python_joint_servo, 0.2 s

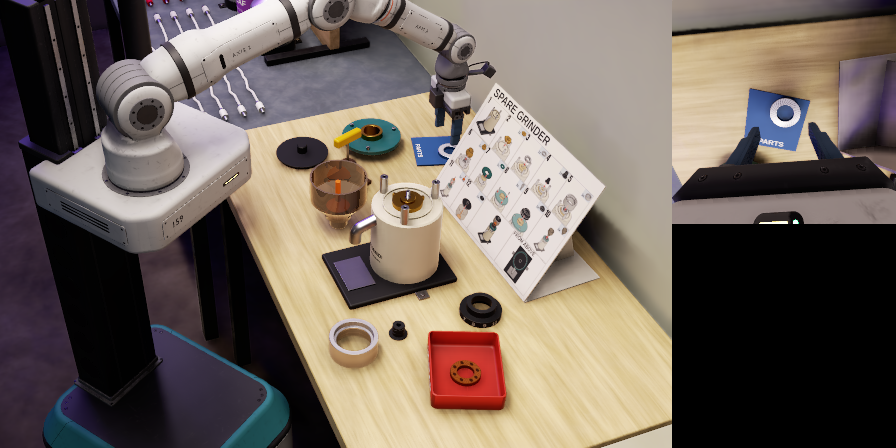R joints -65 71 55 0 54 10, 365 643 69, 0 0 -100, 82 -57 1, 69. Torso joints 574. Base. Camera 1201 -1017 1343, -43 63 -64, 82 57 0
arm.servo_j([-1.130, 1.234, 0.967, -0.007, 0.941, 0.167])
arm.gripper.move(0.069)
torso.move(0.574)
base.move(0.000, 0.000, 0.000)

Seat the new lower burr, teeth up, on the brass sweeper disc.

arm.servo_j([-1.127, 1.293, 0.910, -0.007, 0.934, 0.163])
